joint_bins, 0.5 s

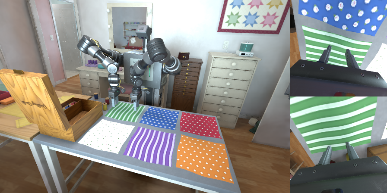R joints 117 7 -123 131 -51 3 107, 372 -102 51, -1 0 -100, 99 17 -1, 45. L joints 118 0 -122 133 -49 2 135, 342 71 50, 0 1 -100, 99 17 0, 45. Torso joints 659. Base. Camera 1183 530 590, -82 -38 -42, -44 90 3

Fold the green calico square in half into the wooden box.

112 125 122 122 127 114 124 104 112 124 120 123 127 113 124 105 128 128 128 128
